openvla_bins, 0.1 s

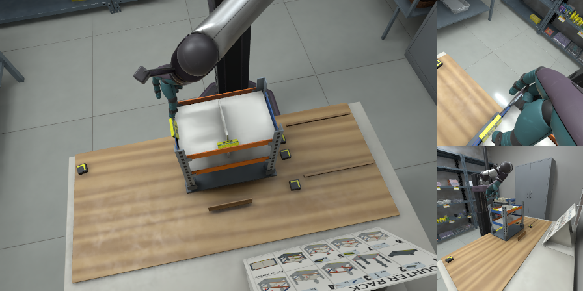R -135 -106 804, -12 66 74, -51 -68 52, 43, tips 15 7 124, 15 86 126, 6 44 74, -10 40 66, -21 39 60. Base. Camera 992, -5 -47 -88

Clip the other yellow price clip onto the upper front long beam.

127 134 130 132 129 143 115 128 128 128 128 128 128 128 128 128 128 128 128 128 128 128 128 128 128
